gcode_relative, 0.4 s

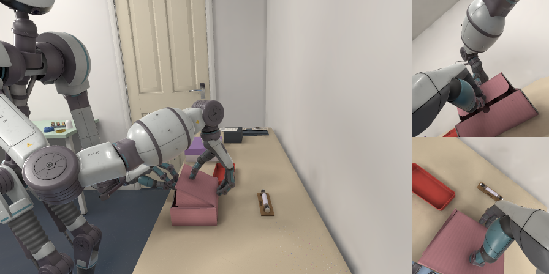R 712 8 881, -51 -8 -86, 85 14 -51, 86, tips 21 4 153, 30 110 155, 6 111 154. L 592 -14 877, 86 14 -50, -49 -7 -87, 0, tips 19 -48 153, 29 -59 154, 6 -63 154. Base. Camera 932 -795 1295, -25 92 -29, 97 24 -6

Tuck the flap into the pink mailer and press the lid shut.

T1 G91 G1 X-4.5 Y-1.2 Z-6.4 A1.2 B-8.1 C-0.1 S85.7
T1 M100 (thumb) -0.1 -1.6 0.5
T1 M100 (index) 0.0 2.5 -0.7
T1 M100 (middle) -0.4 1.9 0.9
T2 G91 G1 X-5.9 Y-0.6 Z-6.6 A-0.1 B0.1 C-0.1 S0.5
